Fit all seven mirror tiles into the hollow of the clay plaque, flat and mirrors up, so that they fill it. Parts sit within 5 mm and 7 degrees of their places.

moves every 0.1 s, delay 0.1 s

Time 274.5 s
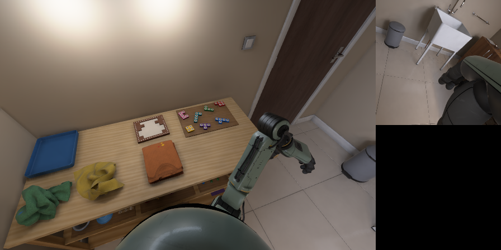C549 R597650328506600504598495479115t519487648i527625649m505626650r484626645e527657281

hold
Rm500498500
Ri497500500m500477498r500488501
Ri495500500m501448482r500451492
Ri493500499m502435455r502430465
Rm502453449r503439438
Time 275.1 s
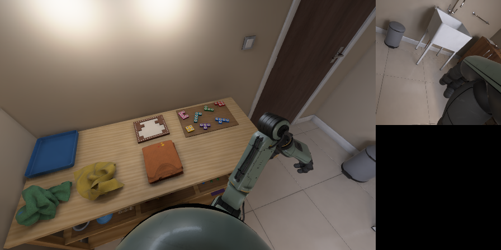C549 R597650328506600504598495479092t519487648i522624649m506573631r483577636e527657281

Rm502479463r504471444
Rm501495485
Rm501498492
Ri500501500m500500495
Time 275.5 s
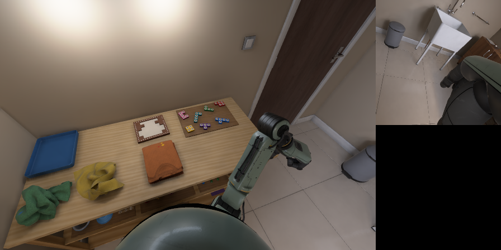C549 R597650328506600504598495479080t520487647i520621650m508552594r487548581e527657281

R499500500t500503501i500497500m500500496r500500499
R498500501501499499500t500507501i500494500
R493500503503498498500t500510501i500491500
R485500505505496496500t500511500i500490500
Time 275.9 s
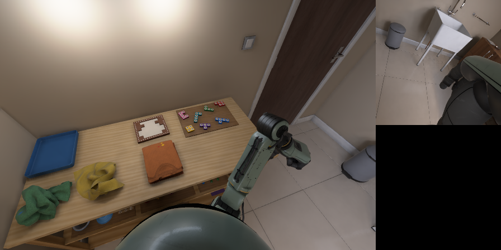C549 R596650329507600505598494480073t520492649i520616650m508553590r487548580e526657280

R475500509507492494500t500510500i500490500
R466500513510489491500t500510500i500489498
R457501516511487490500t500510500i500489492
R451501518510485491500t500510496i501489487
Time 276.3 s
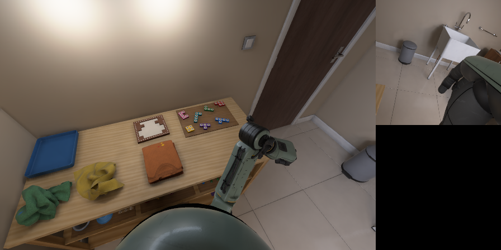C549 R582650335518596521598483494050t520507649i520599647m508553590r487548580e513664270

R448501520508484492500t500511488i501491483
R447501522506483494500t501510484i502492488
R447501522504483496500t502508484i501497494
R447501522502483498500i500497498
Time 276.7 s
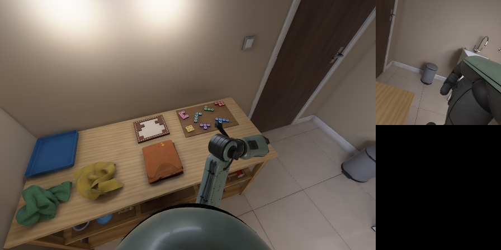C549 R559650345521592534595472516031t521520633i522588631m508553590r487548580e502668259

R446501522500483499500t501504497i500499500
R446500522500483500500t500503501i501496499m500500499r500500499
R447500523500482500500t500500499i500499500m500500499r499500500
R447501523500482500500t500501500m500500501
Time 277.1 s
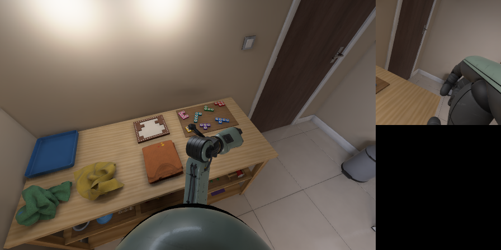C549 R538650354515591538588470537026t522524630i522586630m508553589r487548579e499669257

R446503522500482500500t500503499i500497500m500500499r500500499
R446506522499483500500t500500499i500501500m500500501r501500500
R446512523499483500500t500502499i500500499
R446519523499482500500t500500499i499502500r500500501
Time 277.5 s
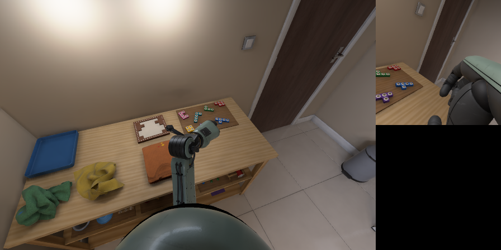C549 R514652364506592540575470558024t522525629i522585630m508552589r487548579e496668258

R447526522500482500500i500501500
R447532522501483500500i500501501
R451534520502484500500
R456533518502486499500
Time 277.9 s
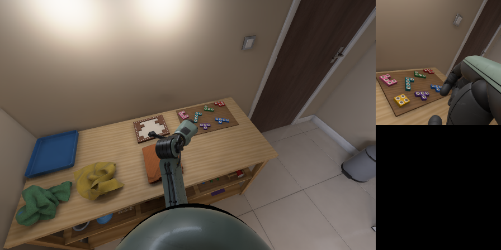C549 R488666375496591540555468577025t522526628i522587630m508552590r487548580e493669255

R465528515503489499500
R475521511503492499500
R485514506502495499500
R492507503501497500500
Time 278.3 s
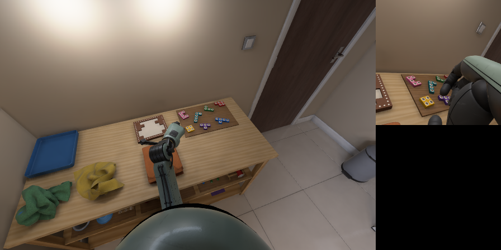C549 R476675380494590542544464582025t522526628i522587631m508552590r487548580e493669254

R497503502
hold
hold
hold
B500500498
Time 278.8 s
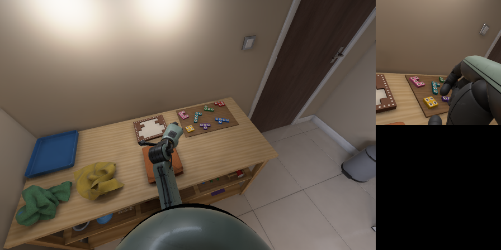C549 R475676381493590543544464583025t522526628i522587631m508552590r487548580e493669254

B500500492
B500500483
B500500475
R501500500 B500500467
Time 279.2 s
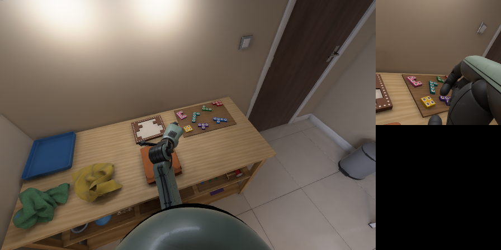C549 R475676381493590543544464583025t522526628i522587631m508552590r487548580e493669254

B500500460
R501500500 B500500454
B500500449
B500500444
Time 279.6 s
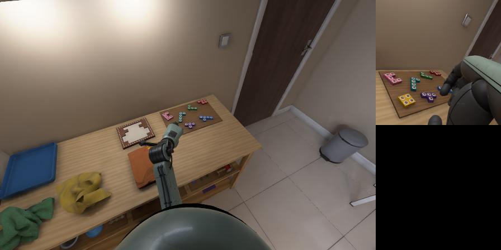C549 R475676381493590543544464583025t522526628i522587631m508552590r487548580e494669254

B500500440
R501499500 B500500437
B500500435
B500500435
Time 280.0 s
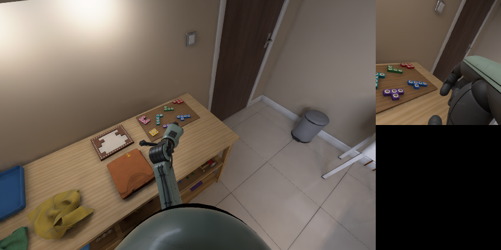C549 R476676381493590543544464583025t522526628i522587631m508552590r487548580e494669254

B500500435
B500500436
B500500438
B500500441
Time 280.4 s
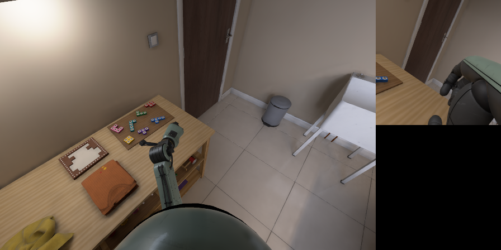C549 R476676381493590543544464583025t522526628i522587631m508552590r487548580e494669254

B500500445
B500500450
B500500457
R499500499 B500500464
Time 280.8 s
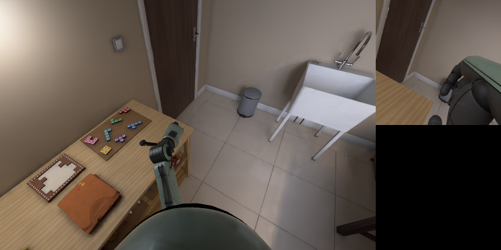C549 R476676381493590543544464583025t522526628i522587631m508552590r487548580e493669254

B500500471
R499500500 B500500478
B500500486
R499500500 B500500494
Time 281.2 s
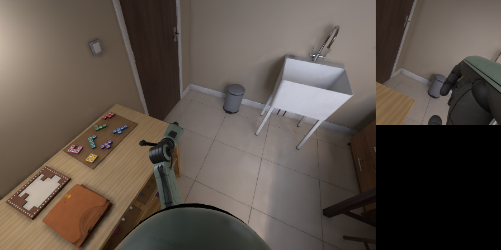C549 R475676381493590543544464583025t522526628i522587631m508552590r487548580e493669254

B505500499
B514500500
B525500500
B535500501
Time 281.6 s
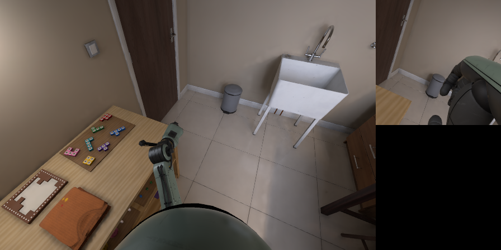C549 R475675381493590543544464582025t522526628i522587631m508552590r487548580e493669257

B544500501
B550500500
B554500500
B557500500
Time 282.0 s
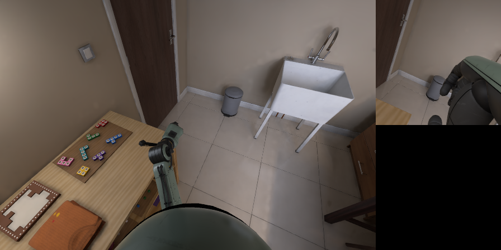C549 R475676381493590543544464583025t522526628i522587631m508552590r487548580e493669257

B557500500
B555500500
B551500500
B545500500
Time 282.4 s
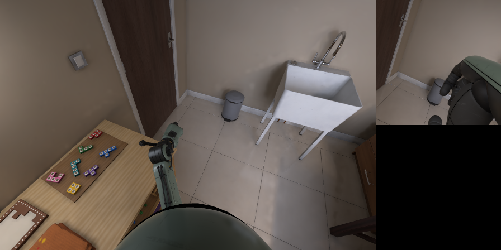C549 R475676381493590543544464583025t522526628i522587631m508552590r487548580e493669253

B537500500
B528500500
B518500500
hold
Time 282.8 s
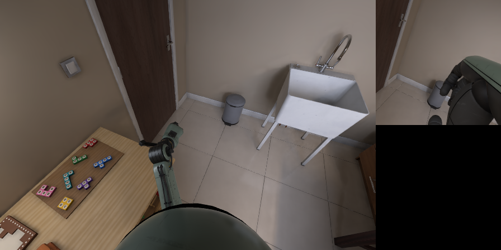C549 R475676380493590542544465583025t522526628i522587631m508552590r487548580e493669253

B501500503
B499500509
B500500515
B500500521
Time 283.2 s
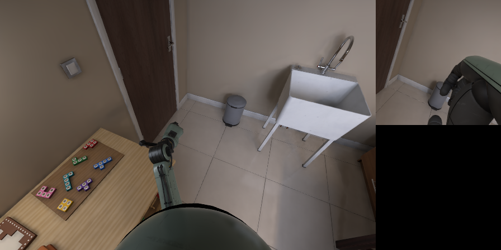C549 R475676381493590543544464583025t522526628i522587631m508552590r487548580e493669254

R499501501 B500500527
B500500533
R499499499 B500500538
B500500542
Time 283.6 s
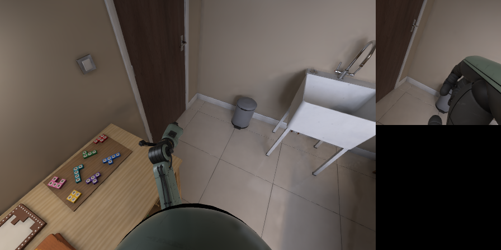C549 R475676381493590543544464583025t522526628i522587631m508552590r487548580e492669254

B500500547
B500500551
R499500500 B500500555
B500500558
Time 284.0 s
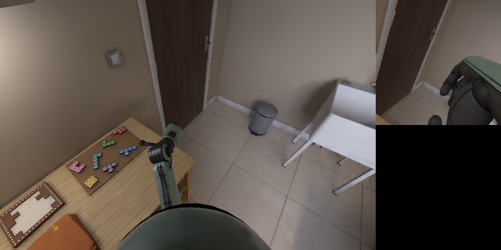C549 R475676381493590543544464583025t522526628i522587631m508552590r487548580e492669253

B500500562
B500500564
B500500566
B500500567
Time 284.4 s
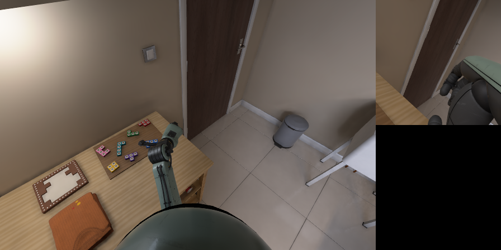C549 R475676381493590543544464583025t522526628i522587631m508552590r487548580e493669254

B500500568
B500500568
B500500568
B500500568
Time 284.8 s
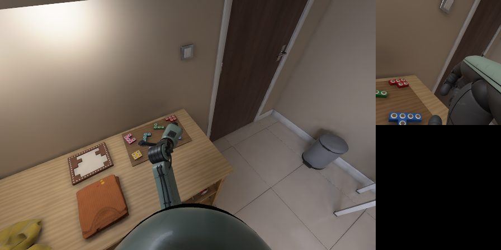C549 R475676381493590543544464583025t522526628i522587631m508552590r487548580e492669254

B500500566
B500500564
B500500562
B500500559
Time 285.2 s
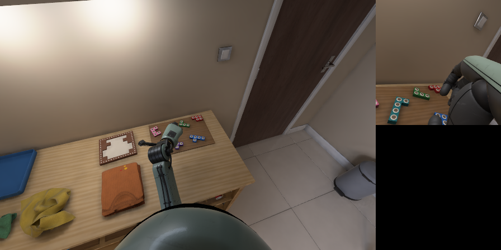C549 R475676381493590543544464583025t522526628i522587631m508552590r487548580e493669254

B500500555
B500500552
B500500548
B500500543
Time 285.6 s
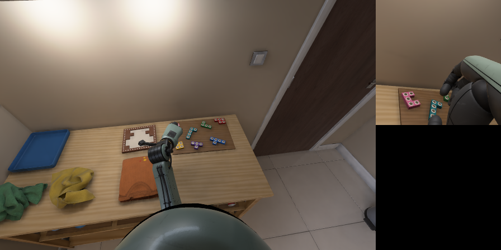C549 R475676381493590543544464583025t522526628i522587631m508552590r487548580e493669254

B500500537
R501500500 B500500533
B500500527
B500500522
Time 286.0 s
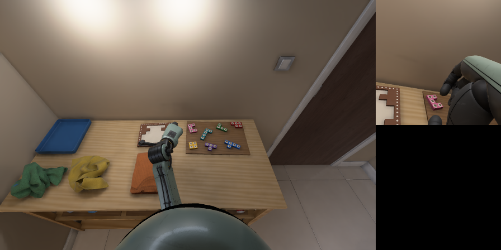C549 R475676381493590543544464583025t522526628i522587631m508552590r487548580e493669254

B500500516
R501500500 B500500510
hold
R501500500
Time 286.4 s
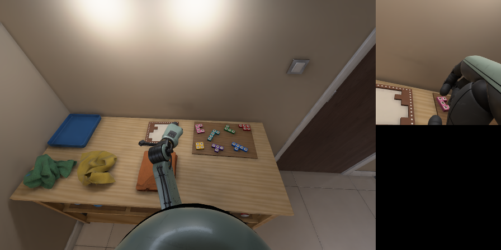C549 R475676381493590543544464583025t522526628i522587631m508552590r487548580e493669254

hold
hold
hold
R501500501500501500500
R503500504499503501500
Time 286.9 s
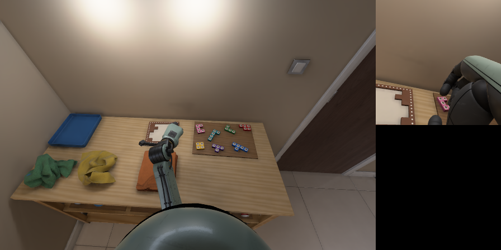C549 R475676381493590543544464583025t522526628i522587631m508552590r487548580e493669254

R509500510498507503500
R516500518498512505500
R525500526499518507500
R535500533500524508500
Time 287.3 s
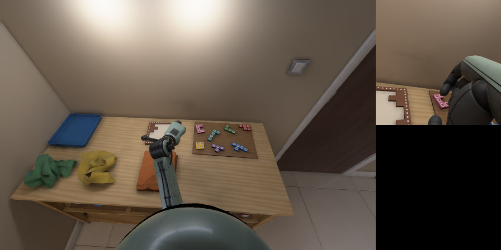C549 R481676387493591542557469576025t522526628i522587631m508552590r487548580e491667263

R546500535502529509500
R554500535504532509500
R558500530504532508500
R561499524504530508500
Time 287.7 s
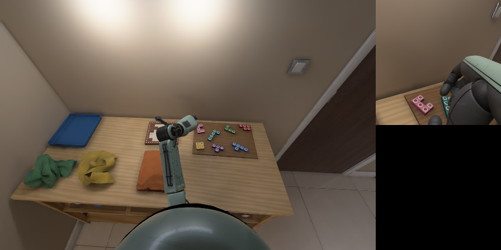C549 R502676402500589546588478542025t522526628i522587631m508552590r487548580e491661281

R563499517504529508500
R564500510503528508500
R563500503502525507500
R562500497501524507500
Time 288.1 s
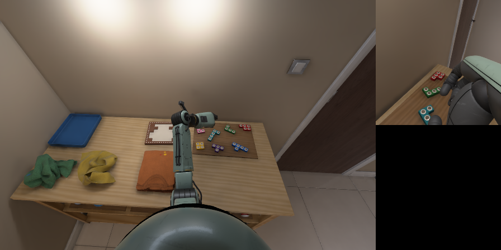C549 R530676408509587549599489500025t522526628i522587631m508552590r487548580e497654294

R558501490500522506500
R555502484498520506500
R551502479491519508500
R546502476484517511500
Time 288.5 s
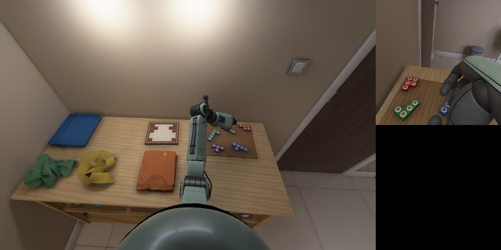C549 R553677404515588545596498472025t522526628i522587631m508552590r487548580e504650300

R535502477480513511500
R525502480477509511500
R519500482477507510500
R513499486480505509500
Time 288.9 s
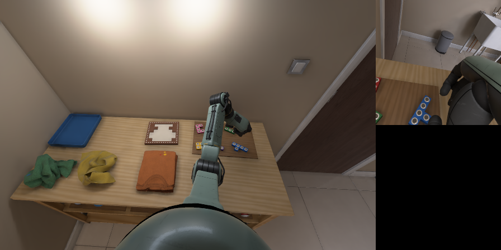C549 R569679392506598517588503452025t522526628i522587631m508552590r487548580e515638312

R509500489483504508500
R506500492487503506500
R504500495492501503500
R501499497496500501500
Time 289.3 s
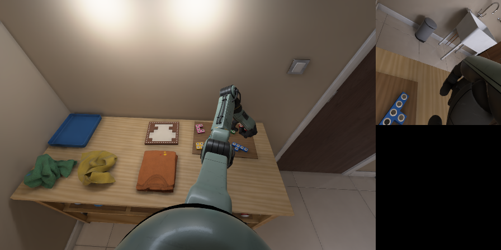C549 R573679386493599490584500446025t522526628i522587631m508552590r487548580e523622323

R500499499
hold
hold
hold
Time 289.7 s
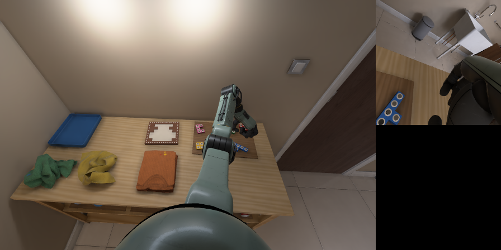C549 R573679385493599488584499446025t522526628i522587631m508552590r487548580e523621323

hold
R499500500
R498500501
hold
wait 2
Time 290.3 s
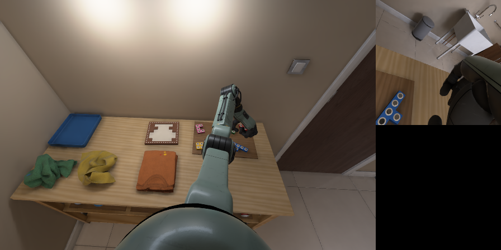C549 R573679385493599488584499446025t522526628i522587631m508552590r487548580e523621323

R500501500
R500505500e500505500
R500511500e500513499
R501519500e501519499
R501524500e501521500
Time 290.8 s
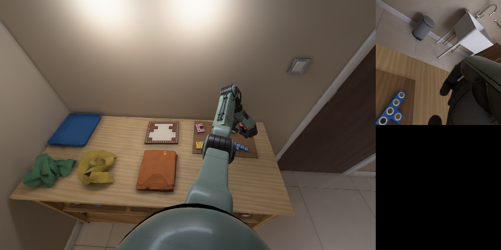C549 R573679385493599488584499446025t522526628i522587631m508552590r487548580e523622324

R500526500e500522500
R500525500e500522499
R500522500e500522499
R500520500e500522499
